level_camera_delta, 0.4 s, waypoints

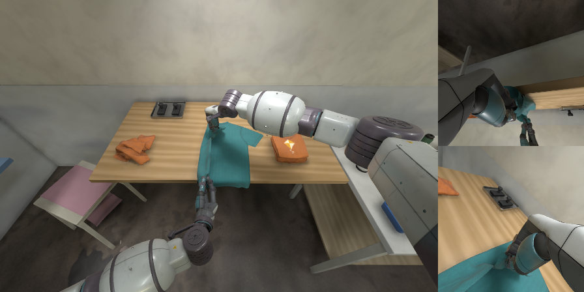R -30 589 655, -2 100 4, -47 -5 88, 0, tips 20 46 154, 29 62 155, 5 59 154. L -62 631 367, -12 -27 95, -40 -87 -30, 0, tips 18 -48 154, 31 -60 154, 6 -63 155. Base. Head 0 48. Camera 671, 0 74 67, 100 0 0

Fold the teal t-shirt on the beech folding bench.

R488488503500505500500t505531488i500480491m502493496 L490489501499502472500t507469488i497518492m501512494 B500500500
